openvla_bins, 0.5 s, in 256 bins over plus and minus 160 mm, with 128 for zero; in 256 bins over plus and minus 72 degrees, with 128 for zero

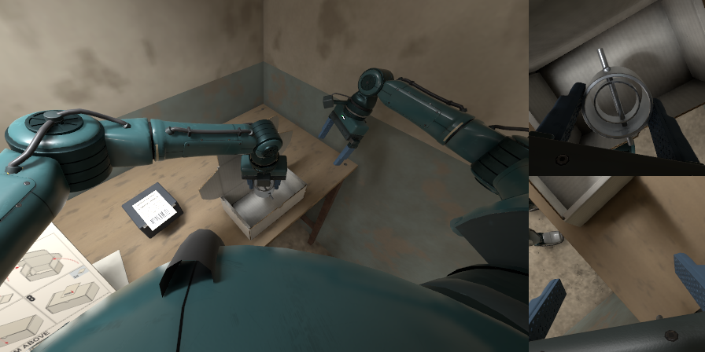R 202 -88 651, -30 65 70, -21 -76 61, 110. L -1 25 613, 0 48 88, 100 1 0, 62. Base. Camera 613, 0 -63 -78

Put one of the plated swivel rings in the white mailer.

128 128 128 128 128 128 255 129 127 130 128 128 128 121 128 128 128
